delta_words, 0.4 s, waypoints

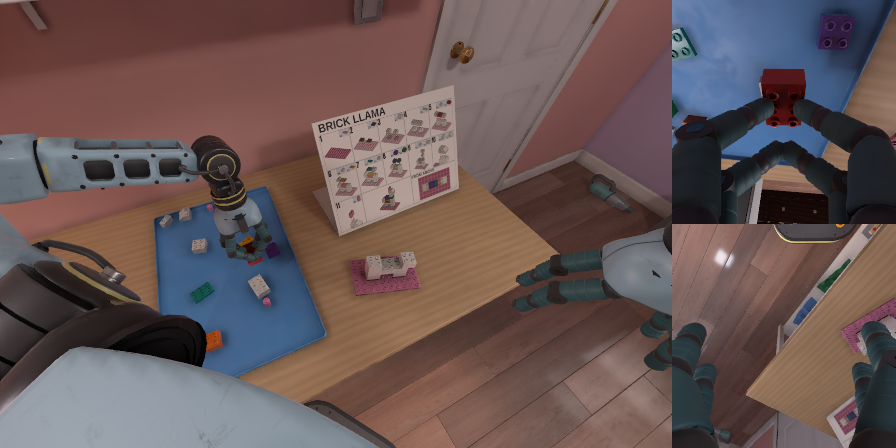R 288 321 119, 0 100 0, -88 0 48, 112, tips 19 -66 131, 19 66 131, -19 66 131, -19 -66 131. L -185 524 337, 8 98 -19, 86 3 52, 13, tips 18 14 130, 19 -15 131, -19 -5 127, -19 5 127. Base. Camera 642, 0 79 62, 100 0 0

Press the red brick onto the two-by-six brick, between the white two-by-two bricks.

R right 0 tipaway 0i500500500m500500500 L right 158 up 6 away 3 tipaway 2 ccw 32 tipright 3 close 13t500476487i500538475m500527481r500473481 B500500500
